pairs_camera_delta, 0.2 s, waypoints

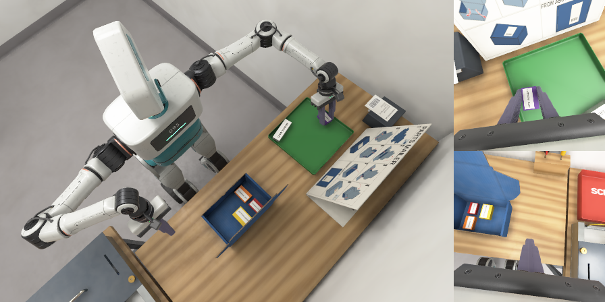R -199 283 999, 31 55 77, -72 67 -18, 0. L 447 -143 1264, 26 60 76, -84 53 -12, 39. Base. Camera 1212, -8 -35 -93

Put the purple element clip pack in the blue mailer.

R: position x=-1 y=+0 z=+0 rotation rx=-0.4 ry=+0.0 rz=-0.2 | L: position x=-28 y=+3 z=-49 rotation rx=+0.1 ry=+0.1 rz=-0.2 grip=-10 | base forward=+0 left=+0 turn_left=+0.0
